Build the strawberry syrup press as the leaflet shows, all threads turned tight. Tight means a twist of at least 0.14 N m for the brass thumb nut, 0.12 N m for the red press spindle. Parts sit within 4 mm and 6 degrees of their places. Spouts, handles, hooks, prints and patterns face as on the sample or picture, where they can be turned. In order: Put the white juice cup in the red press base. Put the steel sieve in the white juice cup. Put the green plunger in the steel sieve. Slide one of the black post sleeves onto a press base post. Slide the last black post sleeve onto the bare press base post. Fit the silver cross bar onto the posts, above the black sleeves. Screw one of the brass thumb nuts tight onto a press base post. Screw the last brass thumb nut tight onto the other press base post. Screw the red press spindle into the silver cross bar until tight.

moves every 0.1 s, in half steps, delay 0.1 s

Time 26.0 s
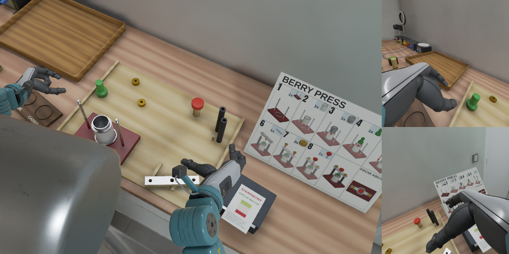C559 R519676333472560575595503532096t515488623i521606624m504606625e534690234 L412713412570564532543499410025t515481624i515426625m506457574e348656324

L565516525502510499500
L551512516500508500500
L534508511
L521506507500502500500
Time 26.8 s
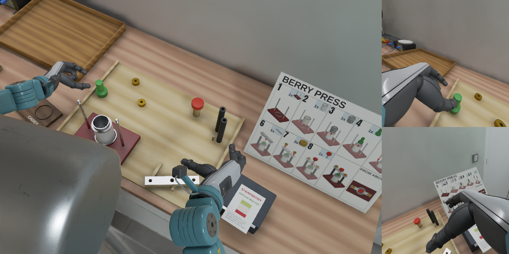C559 R519676333472560575595503533096t515488623i521606624m504606625e534690234 L426716418573564526534500406025t515481624i515426625m506457574e356661331

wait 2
L510508503e509504505
L519516505e519514508
L529524508e529526508
L535530508e536532507
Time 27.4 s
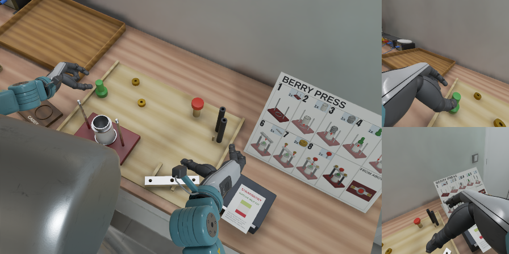C559 R519676333472560575595503532096t515488623i521606624m504606625e534690234 L428719419573563526534500406025t515481624i515426625m506457574e359663332

L530526509e533526507
L521518507e525516506
L511508504
hold
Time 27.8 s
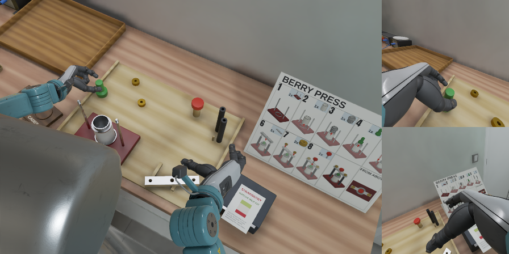C559 R519676333472560575595503533096t515488623i521606624m504606625e534689234 L434723420573563526534500406025t515481624i515426625m506457574e365667333

hold
Lt500497500i500501500
Lt500495500i500503500
hold
Lt500496500i500503500
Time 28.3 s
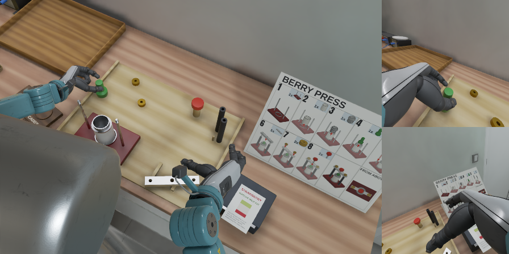C559 R519676333472560575595503533096t515488623i521606624m504606625e534689234 L434723420573563526534500406021t515478624i515427625m506457574e365667333

Lt500497500i500503500
Lt500497500i500503500
Lt500497500i500503500
Lt500497500i500503500
Lt500497500i500503500
Lt500496500i500503500
Li500503500
Lt500496500i500503500
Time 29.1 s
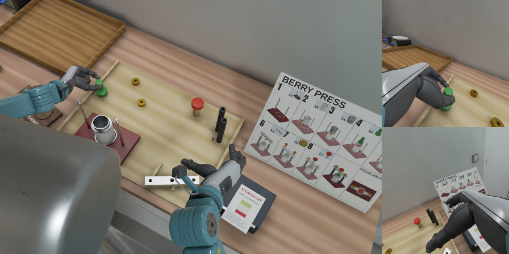C559 R519676333472560575595503533096t515488623i521606624m504606625e534689234 L434723420573564526534500406011t515471624i516434625m506457574e365667333

Lt500499500i500501500
Lt500494498i500505498m500500498
Lt501490497i501510497m500500497
Lt501488497i501511497m500500497
Li502511497m500500497
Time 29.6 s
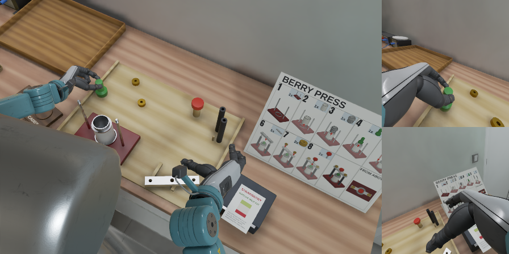C559 R519676333472560575595503533096t515488623i521606624m504606625e534689234 L434723420573564526534500406009t515469624i515435625m506457572e365667333

Lt501489497m500500497
Lm500500497
Li501511497m500500497
hold
Lm500500497
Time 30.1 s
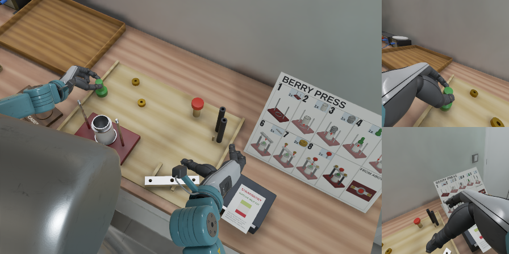C559 R519676333472560575595503533096t515488623i521606624m504606625e534689234 L434723420573564526534500406008t515469624i516435625m507456568e365667333

L500488500
L499470498m500500497
L501452492500494500500
L506440475500484500500
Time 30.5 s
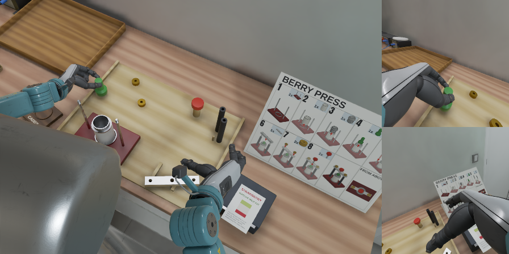C559 R519676333472560575595503533096t515488623i521606624m504606625e534689234 L434721420573564526534500406008t515469624i515435625m507456565e363666333

L510436461500474500500m500499498e483500478
L513434452500468500500e491512476
L515434445500464500500e506524475
L517434441500460500500e521534478
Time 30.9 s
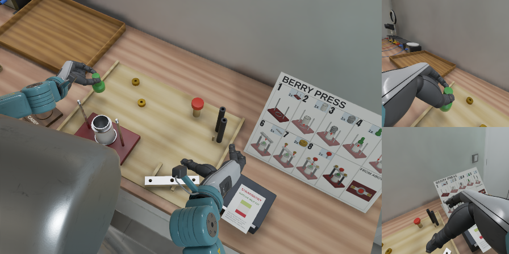C559 R519676333472560575595503533096t515488623i521606624m504606625e534689234 L436708414567564538550500413009t515469624i515435625m507456563e359665330

L518436435500460500500
L519446427500460500500
L521462417500462500500
L525480409500466500500
